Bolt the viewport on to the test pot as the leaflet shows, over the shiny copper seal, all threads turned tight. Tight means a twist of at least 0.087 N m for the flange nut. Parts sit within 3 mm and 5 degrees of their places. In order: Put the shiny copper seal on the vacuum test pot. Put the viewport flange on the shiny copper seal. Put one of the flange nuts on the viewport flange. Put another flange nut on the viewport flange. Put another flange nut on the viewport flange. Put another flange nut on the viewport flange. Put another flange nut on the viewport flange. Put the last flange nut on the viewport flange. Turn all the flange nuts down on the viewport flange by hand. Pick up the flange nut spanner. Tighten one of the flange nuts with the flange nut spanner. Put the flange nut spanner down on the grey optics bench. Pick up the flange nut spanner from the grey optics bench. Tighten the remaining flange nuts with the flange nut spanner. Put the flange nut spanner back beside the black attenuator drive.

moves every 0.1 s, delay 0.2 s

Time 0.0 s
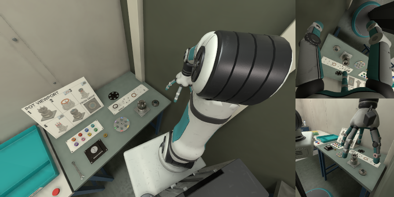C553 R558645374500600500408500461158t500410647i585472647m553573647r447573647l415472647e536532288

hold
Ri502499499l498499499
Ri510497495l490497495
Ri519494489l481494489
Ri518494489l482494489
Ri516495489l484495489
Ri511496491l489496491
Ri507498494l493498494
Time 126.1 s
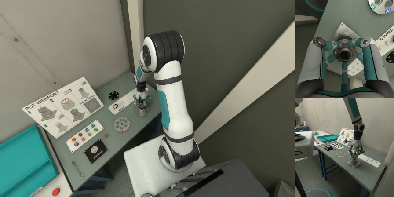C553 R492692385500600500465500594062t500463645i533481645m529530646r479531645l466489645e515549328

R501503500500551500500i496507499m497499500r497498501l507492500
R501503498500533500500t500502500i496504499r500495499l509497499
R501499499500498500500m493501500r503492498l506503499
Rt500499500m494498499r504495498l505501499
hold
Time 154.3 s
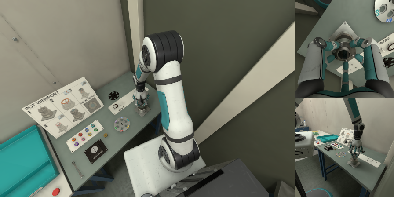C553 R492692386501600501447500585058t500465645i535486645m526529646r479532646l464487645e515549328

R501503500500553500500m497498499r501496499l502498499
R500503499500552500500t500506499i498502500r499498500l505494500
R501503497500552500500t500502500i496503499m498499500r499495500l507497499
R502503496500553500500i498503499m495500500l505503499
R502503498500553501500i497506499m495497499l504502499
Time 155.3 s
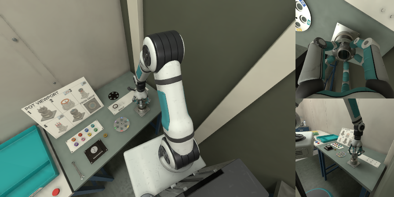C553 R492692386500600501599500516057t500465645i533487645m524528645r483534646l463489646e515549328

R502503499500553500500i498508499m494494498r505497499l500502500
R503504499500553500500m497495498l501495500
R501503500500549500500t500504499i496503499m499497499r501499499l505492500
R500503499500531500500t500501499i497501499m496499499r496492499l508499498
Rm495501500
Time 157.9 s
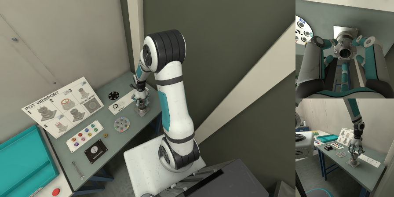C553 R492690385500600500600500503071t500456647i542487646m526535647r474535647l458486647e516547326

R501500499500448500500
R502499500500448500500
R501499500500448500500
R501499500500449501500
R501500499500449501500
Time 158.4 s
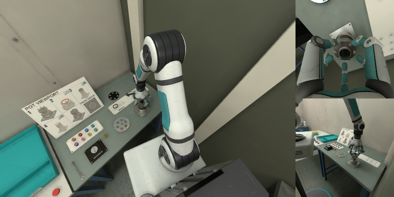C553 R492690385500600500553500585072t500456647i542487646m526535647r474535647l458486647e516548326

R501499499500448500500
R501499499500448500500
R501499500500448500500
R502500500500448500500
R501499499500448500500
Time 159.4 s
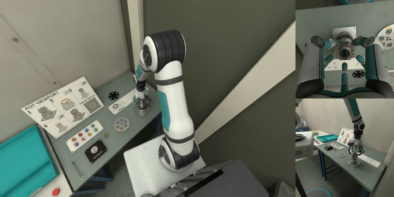C553 R492690385500600500400500505072t500456647i542487646m526535647r474535647l458486647e516548327

R501499499500448500500
R501500499501448500500
R501499499500448500500
R501499499500448500500
R501499500500449501500
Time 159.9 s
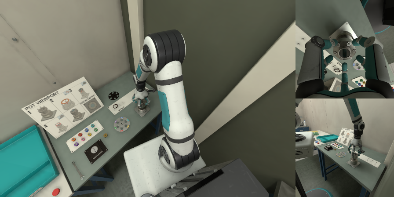C553 R492691385500600500433500426072t500456647i542487646m526535647r474535647l458486647e516548327

R502501500500453501500
R502502500500460500500
R501505499500474500500
R501507499500489500500
R501506499
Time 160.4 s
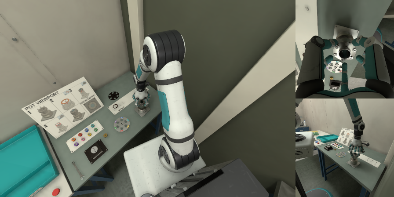C553 R492692385500600500515500401072t500456647i542487646m526535647r474535647l458486647e515548328

hold
hold
R501498499501501501500t500501500i499500500m499499500r501500500
R502498499501504501500t500504500i496501500m497496500r503497500l504501500
R502498500500522501500t500505500r503496500l505502500
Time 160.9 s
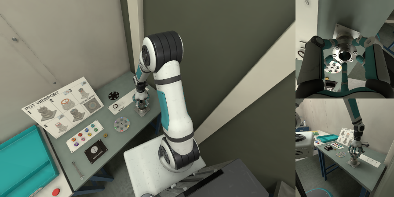C553 R492693385500600500517500401071t500456647i542487646m526535647r474535647l458486647e515549329

R501499500500541500500t500502500i496501500m497496500r503496500
R501500500500550500500t500499500i501500500m499500500r501499500l500499500
R501500499500551500500t500504499i496502499m496496498r503495498l504501499
R501500499500551500500t500507498i492504498m494493497r504492497l508502498
R501499500500552500500i492503498
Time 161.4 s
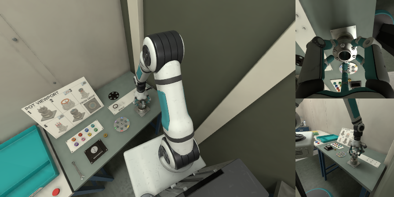C553 R492693385499600501456500410067t500458647i540487647m525533647r477534647l460487647e515549328

R501500500499552500500r503494499
R501502499499552500500m495497499l507498498
R502503499500552500500m496497499l508498498
R502503500500552500500
R502503500500553500500
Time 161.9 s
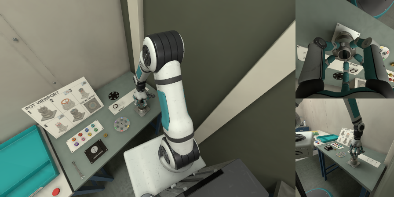C553 R492692386500600500401500485057t500465645i534487645m525527645r481534646l464489645e515549328

R501504499500553500500m496497499l502501500
R500505499500552500500i496504499l502498500
R501504497499552501500i499501500m498498500l504493500
R503504496499553501500i500502500m495500500r499496499l506496499
R502504499500553500500
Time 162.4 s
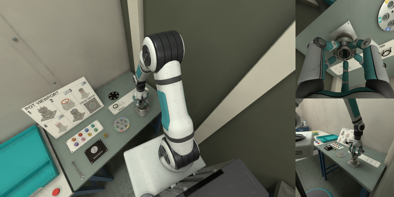C553 R492692386500600501432499573056t500464645i531486644m525525644r481531645l462492646e515549328

R501504501500553500500
R502506501499553500500t500503500i499506500m492500500r503494499l505501499
R501505499499553500500l506497500
R501505496499552500500m496501500
R501506496499553501500
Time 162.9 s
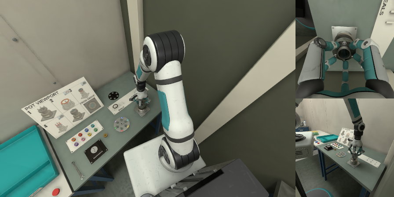C553 R492692386500600501533499595051t500466645i530485644m525522645r484531645l463496644e515548327

R501499500500498500500
hold
hold
hold
hold
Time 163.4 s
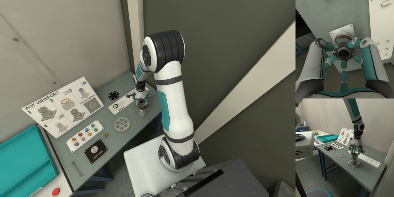C553 R492691386500600501548499588049t500467645i530484645m520527645r480523645l470490645e515548327

R502503500500514500500
R503505499500528500500
R503507499499533500500t500503500i498509500m494496499r502499500l503501500
R503508500499535500500m494496499
R503508502500542500500
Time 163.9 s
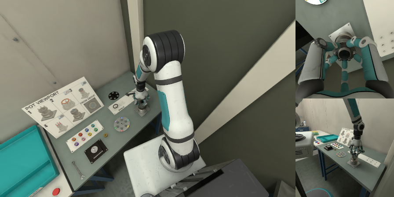C553 R492691386500600501569500573049t500468644i529479644m521527645r482524645l470494644e515548328

R502508500500549499500
R500507498500552499500
R500507497500554500500t500496501i507502502m502509503r488503503l501487503
R499507499500554500500t500495502i507504503m496515504r481501505l499480504
R499507504500538499500i508509504m487520505r473495505l497479504
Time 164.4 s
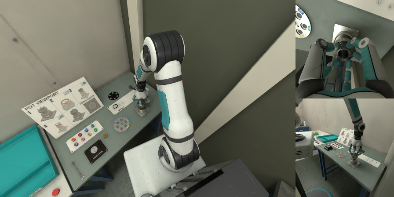C553 R492692386500600500600500501048t500468645i527481644m529515643r498531642l468510642e515549328

R502501503500498500500t500492503i508510504m478521505r490499502l499493501 B500500500
Rt500492503i511509504m478520504l500499500
Rt500498500i507508501m481517502r502496499l502503499
Rt500501499i503506500m487508500r504497499
Rt500504499i499505499m500495499r504499499l503503499
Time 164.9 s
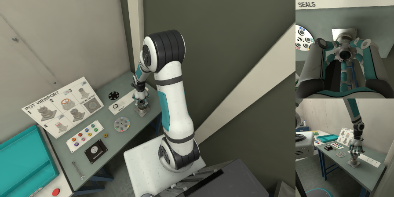C553 R492692385500600501598501478062t500462648i539490649m518536648r475529648l465487647e515548326

R501501498499502500500t500504499i497504498m500494499r504499499l501501500
R502503499499516500500t500504499i496503498m500493499
R503506501498535500500i495502498m500493499
R504506500498547500500t500505499i495500499m500492499l500499500
R503506499499551500500i495499499m500492499l503497500
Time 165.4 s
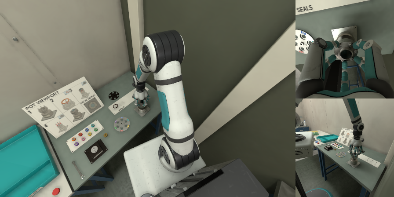C553 R492692386500600500589500454059t500462647i538495647m520532647r480531647l464492647e515548328

R501506498499537500500i495496499m498496499r498494499l506499498
R500506497499517500500t500503499i492502498m491496498r504489497l508502498
Ri491503498m489497498r506490497l508501498
Ri492504498r504493498
R501499499500500500500i494505498m488498498
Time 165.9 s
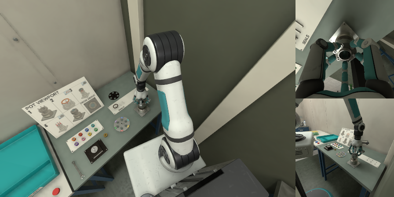C553 R492692386500600500555500416056t500468646i534487646m529525647r479530646l465491646e515549328

Ri494504498
hold
Rm490498498
R500501499
R501499499500500500500
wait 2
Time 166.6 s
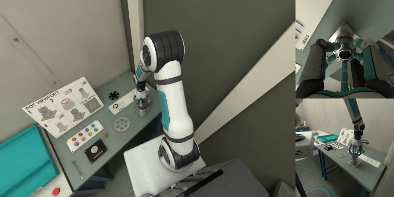C553 R492692386501600500555499417054t500468646i533487646m527525646r478530647l465490647e515549328

hold
Rm493496499
R500503498500501501500t500498500i499503499m495498499r503499499l498499500
R500506496499502501500t500493501i505501500m498503500r499504500l493497501
R500507495499502501500t500488501i510500501m501507500r496508501l488496502
Rt500489501i510500501m502508501r495510501l489496502
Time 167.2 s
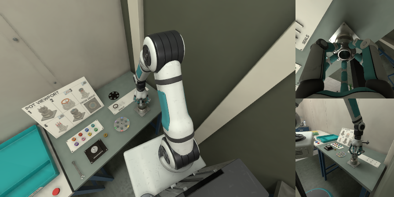C553 R492692386501600500555499416052t500468645i531487645m525526646r479526646l471491645e515549328

Ri510500502m501509502r495508502l490497502
R501505497i506500501m499507501r494509502l489497502
Ri502500500m498503500r498503500l486497503
Ri499500500l484497504
R501500498r501499500l483496505
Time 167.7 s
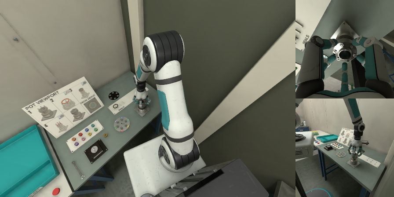C553 R492693386499600499553499416072t500456646i543486647m527535647r474536647l467488643e515549328

R501497498m500499500l481496505
R500492499l495499501
R501488499l505501499
R502489499l507502499
R501492500l505501499
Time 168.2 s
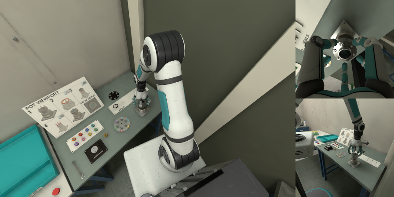C553 R492691385500600499554499416072t500456646i542487647m526536647r474536647l451485648e516547326

R501495500
hold
Rl501500500
hold
hold
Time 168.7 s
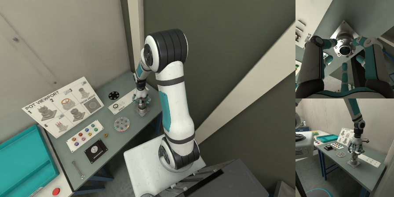C553 R492688385500600499554499416072t500456646i542487647m526536647r474536647l458486646e516547325

hold
Rt500499500i501499500m501501500r499501500l499500501
Rt500491503i514495502m505507503r495507503l489496502
Rt500478504i534489502m513518503r485520503l467489503
Rt500465501i556482490m521529501r481527501l443482490
Rt500467498i549484485m521528498r481526498l449484485
Ri532490485r486519497l468490485
Rt500489497i515495490m507510497r492511497l485495490
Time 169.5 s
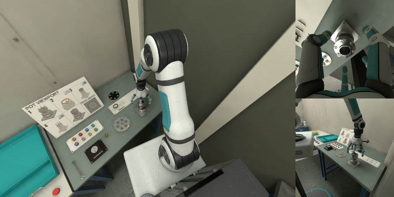C553 R492688385500600499554499416139t500421649i593470643m546563649r455562649l407470643e516547325

Rt500493498i509497493l491497493
Rt500496499i507498494l493497494
Rt500499500l495498496
R501498500t500505500m499498500r501498500
R501493500t500509500m497495500r503495500l499500499
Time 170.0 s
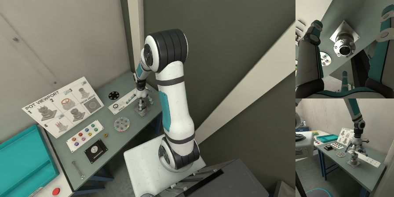C553 R492688385500600499554499416158t500409646i611464631m553572647r447573647l389464631e516547325

R501487499t500510500m495493500r505493500
R500482497500498500500t500510500m494492500r506492500
R497480495500494500500t500508500m494492500r506492500
R492486490500487500500t500507500m494492500r506492500
R488493484500481500500t500505500m494491500r506491500
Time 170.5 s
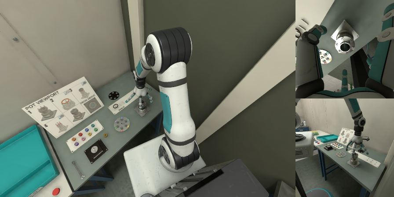C553 R492682385500600499556499417140t500422647i612464629m546563647r454563647l390464632e517544322

R484499480500477500500t500505500m493491500r507491500
R482501478500475501500t500506500m493491500r507491500
R482502478500474501500t500507500m493491500r507491500
R483502478500473500500t500508500m494491500r506491500
R483502478500473500500t500508500m494491500r506491500
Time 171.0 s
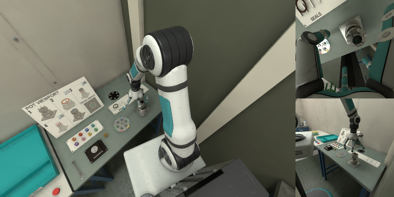C553 R484680375500600499584500445112t500432647i612464629m536550647r464550647l390464632e516542316

R482502478499474501500t500508500m493491500r507491500
R483502478499474501500t500508500m493491498r507490498
R483502478500474500500t500509500m493491494r507490494
R483502478500474500500t500510500m493491490r507490490
R482502478500474501500t500510499m494491488r506491488
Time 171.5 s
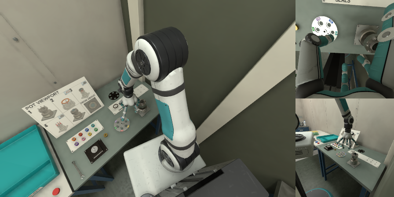C553 R473682364501600499600499494081t500445647i612464629m526536646r474536646l390464632e512541312

R483502478500474501500t500511495m494492491r506492491
R483501478500474501500t500511492m494492496r506492496
R482501479499473501500t500511489m494491499r506492499
R482502479499473500500t500510491m494491500r503496500
R483502478500474500500t500510494m497495499r503496499
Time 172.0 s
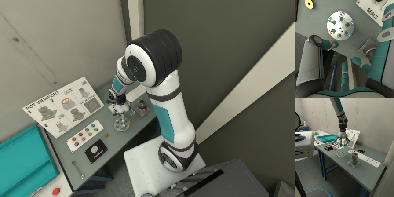C553 R463683352501600500590499543046t500462640i612464629m516523633r484522633l390464632e508540307

R483502478500474501500t500508497m497497499r503496499
R483502478500474501500t500506499r503497500
R483502478500474501500t500505500m499499500r502498500
R482502478499474500500t500505500
R482502478499474500500t500502499m500499499r501499499l497499497
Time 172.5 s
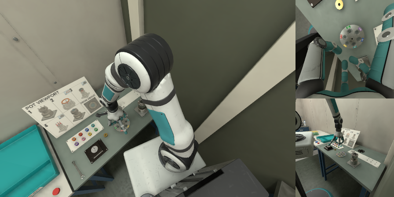C553 R451685339500600501554499584026t500476633i612464629m511516632r489516633l390464632e502541303

R482502478500474501500t500501500m500499500r500499500
R483501478500473501500m500500501r499500500
R483501478499473500500t500502499i499500501m499499499r501499499l498499498
R483502478499474500500t500500501i500499500m500501500r500500501
R483502478500474501500t500501500m499500500r500500501l497499497
